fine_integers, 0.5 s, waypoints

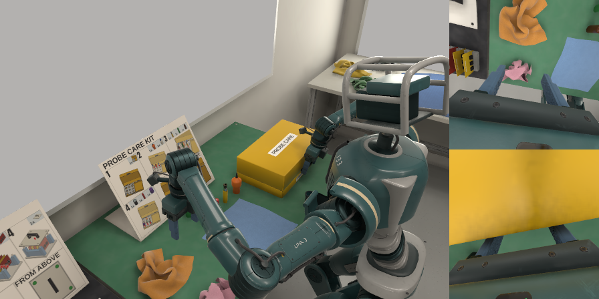R 325 -260 853, 18 1 -98, 1 -100 0, 80. L 380 441 1048, 1 1 -100, 0 -100 -1, 69. Base. Camera -109 931 1753, 49 -67 -56, -81 -59 0
32481,-25965,85271,-31245,-231,-2885,8016,38008,44086,104772,-31352,-68,-179,6950,0,0,0

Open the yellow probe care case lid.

32515,-26163,86309,-31375,-116,-2874,7716,38001,44063,104790,-31349,-68,-180,6950,-1,-3,-1
